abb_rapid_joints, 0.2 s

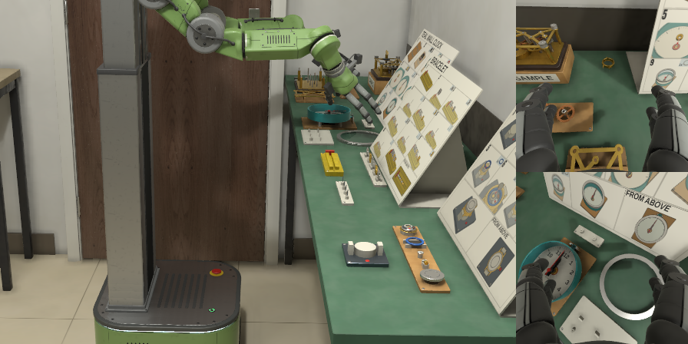R joints 1 -28 65 56 52 -80 72, 547 -91 82, 43 44 -79, 60 -79 -11, 126, tips 18 -83 141, 18 82 141, -18 81 142, -18 -81 142. L joints 25 -28 55 63 46 -50 61, 590 328 95, 82 -3 -57, -4 -100 0, 126, tips 18 79 144, 18 -79 144, -18 -79 144, -18 79 144. Torso joints 794. Base. Camera 267 -2130 587, 0 94 -33, 100 0 2
T_ROB_R: MoveAbsJ [0.7,-28.0,65.0,56.1,51.5,-79.6,71.6], vmax, fine, tool0;
T_ROB_R: g_MoveTo 126.1;
T_ROB_R: Set_thumb [18.4,-83.1,141.1];
T_ROB_R: Set_index [18.4,82.0,141.5];
T_ROB_R: Set_middle [-18.4,81.3,142.1];
T_ROB_R: Set_ring [-18.4,-81.3,142.1];
T_ROB_L: MoveAbsJ [24.6,-28.0,54.9,62.6,46.4,-49.6,61.1], vmax, fine, tool0;
T_ROB_L: g_MoveTo 126.1;
T_ROB_L: Set_thumb [18.4,79.2,144.1];
T_ROB_L: Set_index [18.4,-79.0,143.9];
T_ROB_L: Set_middle [-18.4,-79.1,143.7];
T_ROB_L: Set_ring [-18.4,79.2,143.8];
Set_torso [794.1];
Set_base [0.0,0.0,0.0];

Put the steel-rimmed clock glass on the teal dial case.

T_ROB_R: MoveAbsJ [11.1,-21.9,57.2,53.7,68.9,-80.8,45.1], vmax, fine, tool0;
T_ROB_R: Set_thumb [18.4,-82.2,141.4];
T_ROB_R: Set_index [18.4,79.6,142.0];
T_ROB_R: Set_middle [-18.4,79.4,143.2];
T_ROB_R: Set_ring [-18.4,-79.4,143.2];
T_ROB_L: MoveAbsJ [24.6,-28.0,54.9,62.6,46.2,-49.5,61.2], vmax, fine, tool0;
T_ROB_L: Set_thumb [18.4,78.5,144.0];
T_ROB_L: Set_index [18.4,-79.3,143.8];
T_ROB_L: Set_middle [-18.4,-78.6,143.6];
T_ROB_L: Set_ring [-18.4,79.0,143.4];
Set_base [0.1,0.2,0.0];
